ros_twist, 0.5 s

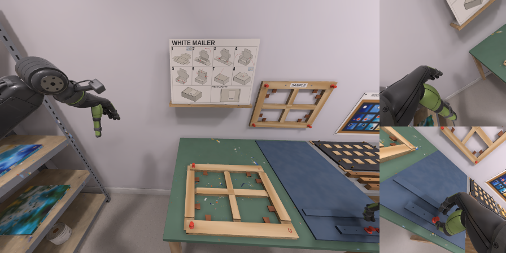R 324 -638 66, 0 0 -100, 100 -1 0, 24, tips 15 28 125, 24 66 125, 6 67 125, -10 40 66, -22 39 59. L 502 329 338, 1 0 -100, -100 0 -1, 96, tips 15 12 123, 21 -106 124, 4 -106 125, -13 -107 122, -28 -104 102. Base. Camera 110 3 591, 84 4 -54, 5 -100 0

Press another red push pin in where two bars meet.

right_twist: {linear: {x: -0.001, y: -0.007, z: -0.011}, angular: {x: 0.00, y: 0.00, z: 0.01}}
right_gripper: {position: 0.024}
right_thumb: {thumb_x: 0.000, thumb_y: 0.000, thumb_z: 0.000}
right_index: {index_x: 0.000, index_y: 0.000, index_z: 0.000}
right_middle: {middle_x: 0.000, middle_y: 0.000, middle_z: 0.000}
right_ring: {ring_x: 0.000, ring_y: 0.000, ring_z: 0.000}
right_little: {little_x: 0.000, little_y: 0.000, little_z: 0.000}
left_twist: {linear: {x: 0.000, y: -0.001, z: 0.000}, angular: {x: 0.00, y: 0.00, z: 0.00}}
left_gripper: {position: 0.096}
left_thumb: {thumb_x: 0.000, thumb_y: 0.000, thumb_z: 0.000}
left_index: {index_x: 0.000, index_y: 0.000, index_z: 0.000}
left_middle: {middle_x: 0.000, middle_y: 0.000, middle_z: 0.000}
left_ring: {ring_x: 0.000, ring_y: 0.000, ring_z: 0.000}
left_little: {little_x: 0.000, little_y: 0.000, little_z: 0.000}
cmd_vel: {linear: {x: 0.000, y: 0.000}, angular: {z: 0.000}}
